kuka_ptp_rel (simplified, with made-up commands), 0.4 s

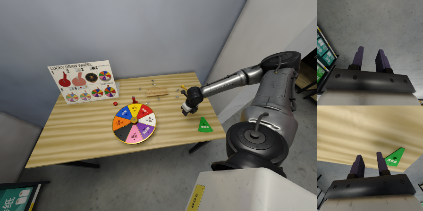R joints 62 100 -100 133 66 -60 64, 239 -458 126, 0 0 -100, -42 -91 0, 34. L joints 80 74 -98 131 76 -79 -1, 360 330 187, 0 0 -100, -86 -51 0, 34. Torso joints 421. Base. Head -56 57. Camera 199 -59 737, 31 -46 -83, -83 -56 0

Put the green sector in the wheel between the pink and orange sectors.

R: PTP_REL {A1 -6.28, A2 9.15, A3 -10.31, A4 -2.51, A5 -7.61, A6 15.99, A7 -5.04}
